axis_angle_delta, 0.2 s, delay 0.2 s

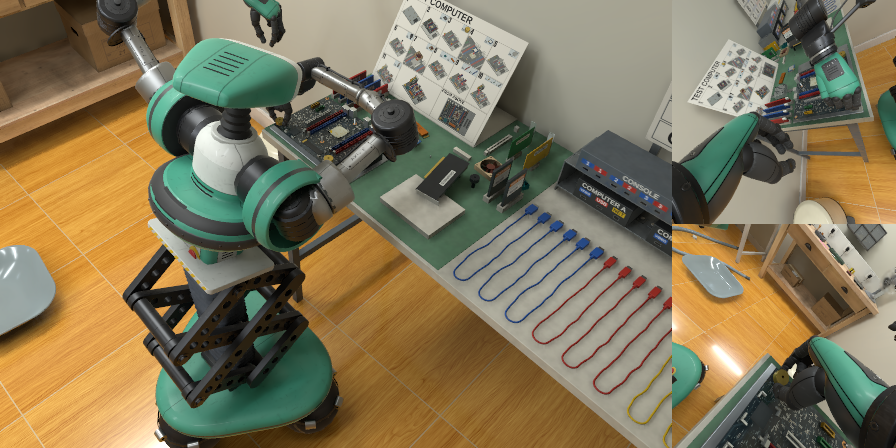R 359 199 885, 1 -1 -100, -24 97 -2, 7, tips 15 32 124, 15 65 126, 7 43 68, -9 40 60, -21 39 55. L 455 365 1025, 1 0 -100, -49 87 -1, 13, tips 15 -33 125, 24 -61 126, 7 -61 126, -10 -41 66, -21 -39 59. Base. Camera -416 -951 1964, 44 51 -74, 76 -65 -1

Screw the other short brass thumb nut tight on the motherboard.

right position: -0.3 0.1 0.2; rotation: 0.02 -0.01 -1.00 40.3; gripper: 0.0; thumb: 0.2 1.3 -0.4; index: 0.3 -1.9 -0.6; middle: 0.0 0.0 -0.4; ring: -0.1 0.1 -0.3; little: 0.0 0.1 -0.3
left position: 0.0 0.0 0.0; rotation: 0.99 -0.15 -0.05 0.1; gripper: 1.4; thumb: 0.0 0.0 0.0; index: 0.0 0.0 0.0; middle: 0.0 0.1 0.0; ring: 0.0 0.0 0.0; little: 0.0 0.0 0.0
base: 0.0 0.0 0.0
